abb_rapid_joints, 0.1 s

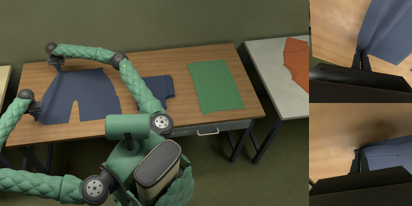R joints 98 23 -99 53 -80 86 -110, 1050 -191 177, 4 4 -100, -64 -76 -5, 5. L joints 105 41 -100 102 -83 89 -152, 789 167 205, 3 6 -100, -53 -85 -7, 4. Torso joints 457. Base. Camera -462 380 1656, 41 -44 -80, -74 -67 -2
T_ROB_R: MoveAbsJ [97.6,22.8,-99.3,53.4,-80.0,85.6,-109.9], vmax, fine, tool0;
T_ROB_R: g_MoveTo 4.6;
T_ROB_L: MoveAbsJ [104.5,40.9,-100.0,102.5,-83.4,89.0,-151.6], vmax, fine, tool0;
T_ROB_L: g_MoveTo 4.2;
Set_torso [456.8];
Set_base [0.0,0.0,0.0];

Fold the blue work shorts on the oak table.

T_ROB_R: MoveAbsJ [98.2,24.9,-98.7,56.3,-79.9,84.9,-108.9], vmax, fine, tool0;
T_ROB_R: g_MoveTo 0.0;
T_ROB_L: MoveAbsJ [106.6,39.9,-99.8,103.8,-82.7,90.6,-149.9], vmax, fine, tool0;
T_ROB_L: g_MoveTo 6.4;
